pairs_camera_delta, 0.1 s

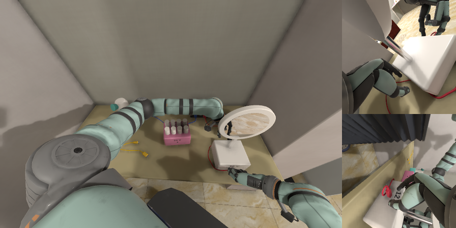R 272 234 474, 12 2 99, -99 -7 13, 18, tips 14 19 104, 13 64 105, 5 37 58. L 270 118 575, 6 67 74, -95 -20 26, 18, tips 13 -18 104, 14 -60 106, 6 -37 62. Base. Head 35 42. Camera 1385, -6 -68 -73

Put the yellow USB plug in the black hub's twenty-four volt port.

R: position x=-7 y=-6 z=-13 rotation rx=-0.8 ry=-2.2 rz=-3.2 grip=+1 thumb thumb_x=-1 thumb_y=-2 thumb_z=+1 index index_x=+0 index_y=-3 index_z=+0 middle middle_x=+0 middle_y=+0 middle_z=+3 | L: position x=+0 y=+0 z=+0 grip=-1 thumb thumb_x=+0 thumb_y=+0 thumb_z=+0 index index_x=-1 index_y=+0 index_z=+0 middle middle_x=+0 middle_y=+0 middle_z=+0 | base forward=+0 left=+0 turn_left=+0.0 | head pan=-0.1 tilt=+0.1
